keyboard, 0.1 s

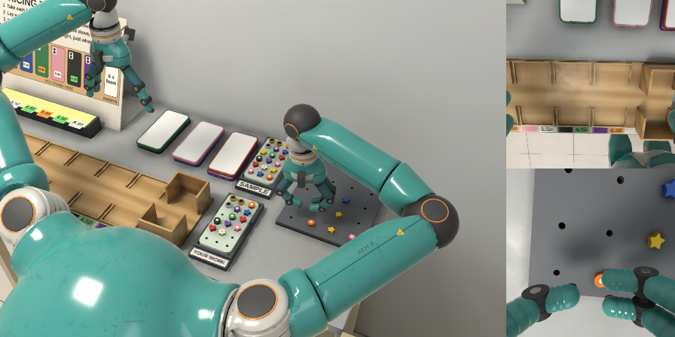R 117 873 797, 10 99 -2, 97 -10 -23, 16, tips 0 -17 129, 12 16 130, -12 16 130. L -291 682 944, 0 100 0, 90 0 -45, 126, tips 0 75 145, 12 -74 147, -12 -74 147. Base. Camera 928, 0 69 72, 100 0 0

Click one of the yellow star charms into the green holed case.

R> d19 f4 w1
